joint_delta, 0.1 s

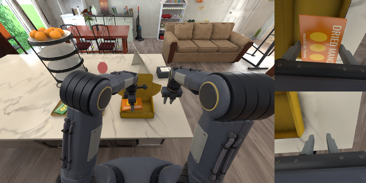R joints -44 31 -50 97 4 61 -3, 463 -202 161, 1 0 -100, 1 -100 0, 30. L joints -47 45 -34 88 5 60 -65, 480 36 121, 0 0 -100, -99 -12 0, 93. Torso joints 583. Base. Head 0 46. Camera 54 -1 683, 70 0 -72, 0 -100 0

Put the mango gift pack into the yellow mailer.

R500500500501500500500500 L484532518459507518467490 B500500500 E500500
